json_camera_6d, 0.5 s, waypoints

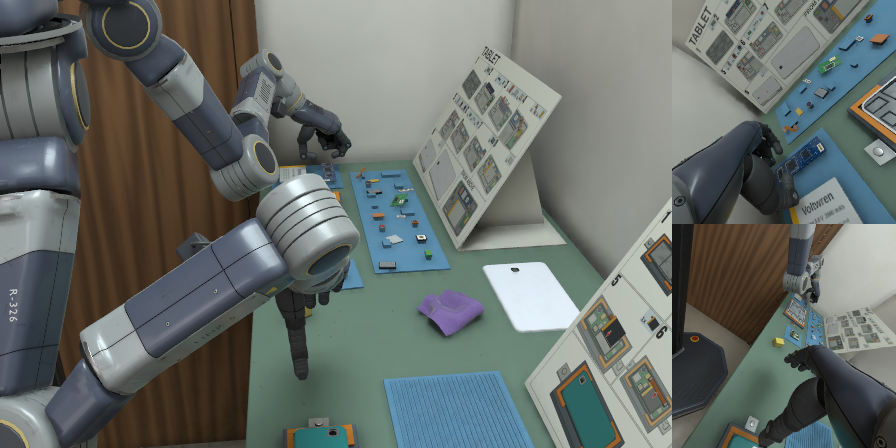R -39 121 761, 2 86 52, -5 -52 86, 96, tips 15 -12 123, 21 106 124, 4 106 125, -13 107 122, -28 104 102. L -25 -139 1462, 4 81 59, -100 8 -4, 17, tips 17 -25 106, 17 -69 107, 6 -44 74, -10 -40 66, -21 -39 60. Base. Camera 559, -3 -90 -44
{"right": {"position": [-0.039, 0.121, 0.761], "rotation": [-0.999, 0.044, -0.030, -0.049, -0.516, 0.855], "gripper": 0.096, "thumb": [0.015, -0.012, 0.123], "index": [0.021, 0.106, 0.124], "middle": [0.004, 0.106, 0.125], "ring": [-0.013, 0.107, 0.122], "little": [-0.028, 0.104, 0.102]}, "left": {"position": [-0.025, -0.139, 1.462], "rotation": [0.083, 0.586, -0.806, -0.996, 0.081, -0.044], "gripper": 0.017, "thumb": [0.017, -0.025, 0.106], "index": [0.017, -0.069, 0.107], "middle": [0.006, -0.044, 0.074], "ring": [-0.010, -0.040, 0.066], "little": [-0.021, -0.039, 0.060]}, "base": [0.000, 0.000, 0.000]}

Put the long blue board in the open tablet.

{"right": {"position": [-0.039, 0.121, 0.761], "rotation": [-0.999, 0.045, -0.030, -0.049, -0.518, 0.854], "gripper": 0.096, "thumb": [0.015, -0.012, 0.123], "index": [0.021, 0.106, 0.124], "middle": [0.004, 0.106, 0.125], "ring": [-0.013, 0.107, 0.122], "little": [-0.028, 0.104, 0.102]}, "left": {"position": [-0.016, -0.110, 1.474], "rotation": [0.083, 0.585, -0.806, -0.996, 0.082, -0.044], "gripper": 0.016, "thumb": [0.017, -0.025, 0.106], "index": [0.017, -0.069, 0.107], "middle": [0.006, -0.044, 0.075], "ring": [-0.010, -0.040, 0.066], "little": [-0.021, -0.039, 0.059]}, "base": [0.000, 0.000, 0.000]}
